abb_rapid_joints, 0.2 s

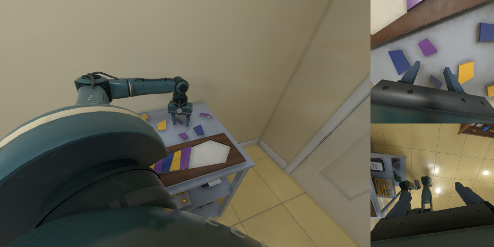R joints -12 125 34 125 -51 85 -133, 320 -266 296, 0 0 -100, 0 -100 0, 110. L joints 55 84 -65 96 86 -81 -130, 390 492 60, 0 -1 -100, -62 78 0, 60. Torso joints 324. Base. Head 52 40. Camera 82 67 501, 48 60 -64, 78 -62 0
T_ROB_R: MoveAbsJ [-12.0,124.9,34.5,124.7,-51.5,84.9,-132.6], vmax, fine, tool0;
T_ROB_R: g_MoveTo 110.0;
T_ROB_L: MoveAbsJ [55.1,83.9,-64.7,96.2,85.9,-81.1,-129.8], vmax, fine, tool0;
T_ROB_L: g_MoveTo 60.1;
Set_torso [323.6];
Set_base [0.0,0.0,0.0];
Set_head [51.6,40.0];

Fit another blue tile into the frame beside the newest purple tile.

T_ROB_L: MoveAbsJ [56.1,78.8,-63.6,82.1,84.5,-82.5,-141.2], vmax, fine, tool0;
Set_base [-0.1,-0.2,0.0];
